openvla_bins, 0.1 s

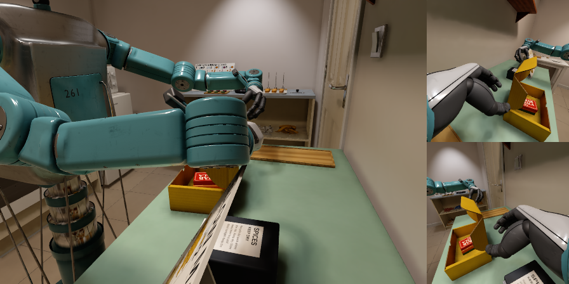R 23 24 481, -31 41 86, 83 -33 46, 42, tips 15 19 124, 22 75 125, 4 75 125. L 102 -94 826, -56 78 -29, -57 -10 82, 42, tips 15 -18 124, 21 -75 125, 4 -75 125. Base. Camera 1162, -3 -95 -32

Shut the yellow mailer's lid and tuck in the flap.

128 126 133 128 128 128 111 128 128 128 128 128 128 128 128 128 126 130 124 126 126 128 111 128 128 128 128 128 128 128 128 128 128 128 128
